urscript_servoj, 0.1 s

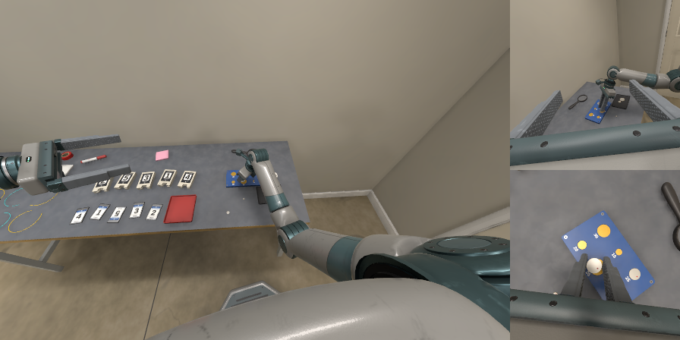R joints 24 -5 -6 83 11 -85 151, 692 -89 50, 34 27 -90, 60 -80 -1, 29. L joints 18 47 7 118 108 -71 142, 543 256 469, 35 -90 -26, -93 -36 -3, 128. Torso joints 927. Camera 130 -17 797, 62 -16 -77, -25 -97 0
servoj([0.4146, -0.0900, -0.0962, 1.4535, 0.1869, -1.4831, 2.6350]) # right
rq_move(197) # right
servoj([0.3221, 0.8236, 0.1246, 2.0662, 1.8930, -1.2411, 2.4837]) # left
rq_move(0) # left
set_torso([0.927])

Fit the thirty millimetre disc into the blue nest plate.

servoj([0.5479, -0.1231, -0.0941, 1.1960, 0.2125, -1.3206, 2.5881]) # right
rq_move(209) # right
servoj([0.3210, 0.8233, 0.1253, 2.0668, 1.8939, -1.2411, 2.4825]) # left
